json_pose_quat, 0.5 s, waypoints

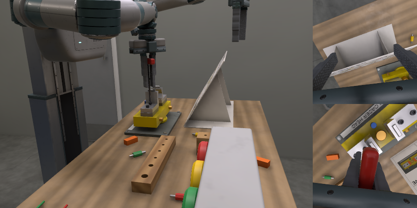R 427 -31 185, 0 0 -100, 58 82 0, 17. L 706 219 339, 0 0 -100, 0 -100 0, 128. Base. Camera 915 -899 387, -45 85 -27, 89 46 -4
{"right": {"position": [0.427, -0.031, 0.185], "rotation": [0.000, 0.302, 0.953, 0.000], "gripper": 0.017}, "left": {"position": [0.706, 0.219, 0.339], "rotation": [0.000, -1.000, 0.000, 0.001], "gripper": 0.128}, "base": [0.000, 0.000, 0.000]}

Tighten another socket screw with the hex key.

{"right": {"position": [0.426, -0.031, 0.186], "rotation": [-0.001, -0.326, 0.945, 0.002], "gripper": 0.000}, "left": {"rotation": [0.001, -1.000, 0.000, 0.001]}}
